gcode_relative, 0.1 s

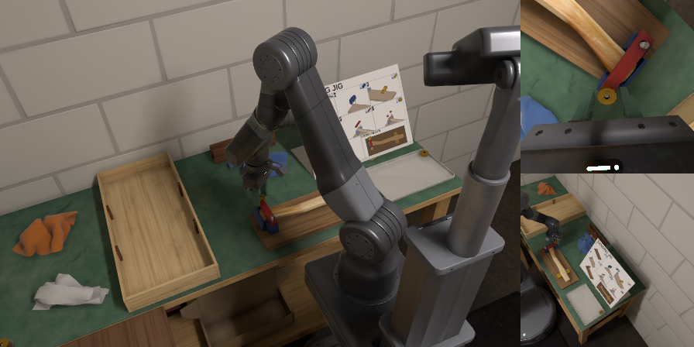R 449 146 92, 0 0 -100, -66 75 0, 40. Base. Camera -489 429 1050, 72 -22 -66, -36 -93 -7

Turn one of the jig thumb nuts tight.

G91 G1 X-0.7 Y-0.2 Z0.5 A-0.1 B0.1 C1.5 S39.9
